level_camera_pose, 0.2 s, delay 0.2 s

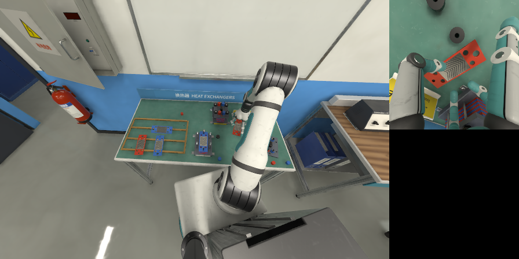R 336 782 609, -1 100 0, -94 -1 33, 60, tips 0 -38 140, 111 -36 131, 22 31 140, -23 31 141, -111 -36 131. Base. Camera 828, 0 82 58, 100 0 0
R584695402499600500406499533060t500500500i500500500m500500500r500500500l500500500 B500500500

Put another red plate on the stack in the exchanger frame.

R584698402500600500406500534061i502499498l498499499
